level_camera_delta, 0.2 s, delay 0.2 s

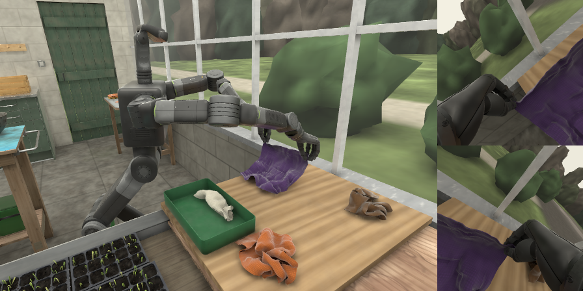R 360 461 1023, 14 99 7, 90 -15 40, 0, tips 14 40 125, 22 52 126, 4 49 126, -13 47 121, -28 49 109. L 221 460 1248, 13 99 6, -90 15 -40, 0, tips 15 -41 125, 22 -53 126, 4 -52 125, -13 -47 122, -28 -49 109. Base. Camera 1379, -1 36 93, 100 4 0

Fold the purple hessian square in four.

R512509507499500502500t502512496i499493497m501495497r500500500 L512508507500500501501t501489496i499508497m500504498r501501500l500500500 B500500500
